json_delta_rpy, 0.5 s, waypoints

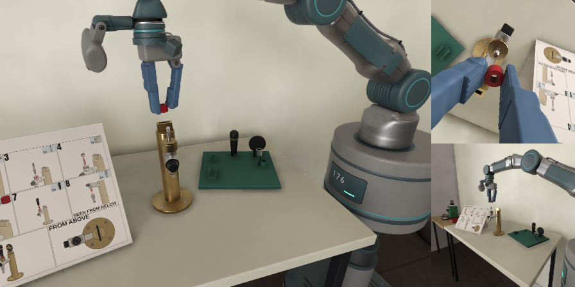R 743 -49 322, 0 1 -100, 98 17 0, 21. Base. Camera 823 519 497, -32 -84 -43, -93 36 -2

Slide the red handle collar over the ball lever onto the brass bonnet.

{"arm": {"position": {"x": -3.4, "y": 6.9, "z": -24.9}, "rotation": {"roll": 0.7, "pitch": -2.1, "yaw": 0.0}, "grip": 0.19}, "base": {"forward": 0.0, "left": -0.1, "turn_left": 0.0}}
